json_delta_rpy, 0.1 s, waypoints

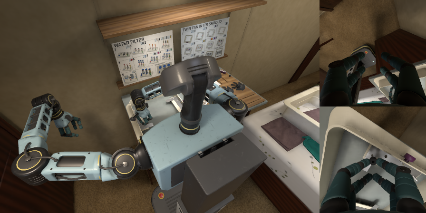R 417 64 78, 4 -7 -100, 89 45 0, 11, tips 18 -12 131, 19 14 131, -19 6 128, -19 -8 129. L 453 445 178, -9 -15 -98, 86 -50 0, 33, tips 18 25 131, 19 -25 131, -19 -25 131, -19 25 131. Base. Camera -188 204 828, 64 -27 -72, -44 -90 -6

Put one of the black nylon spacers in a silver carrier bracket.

{"right": {"position": {"x": -1.7, "y": -1.7, "z": -5.8}, "grip": 0.00, "thumb": {"thumb_x": 0.0, "thumb_y": 5.2, "thumb_z": -1.8}, "index": {"index_x": 0.0, "index_y": -7.8, "index_z": -2.6}, "middle": {"middle_x": 0.0, "middle_y": -1.1, "middle_z": -0.5}, "ring": {"ring_x": 0.0, "ring_y": 0.7, "ring_z": -0.1}}, "left": {"position": {"x": 0.0, "y": -0.5, "z": 0.1}, "rotation": {"roll": -0.2, "pitch": -0.5, "yaw": -0.5}, "grip": 0.29, "index": {"index_x": 0.0, "index_y": -0.1, "index_z": 0.0}, "middle": {"middle_x": 0.0, "middle_y": -0.1, "middle_z": 0.0}, "ring": {"ring_x": 0.0, "ring_y": 0.0, "ring_z": -0.1}}, "base": {"forward": 0.0, "left": -0.2, "turn_left": 0.0}}
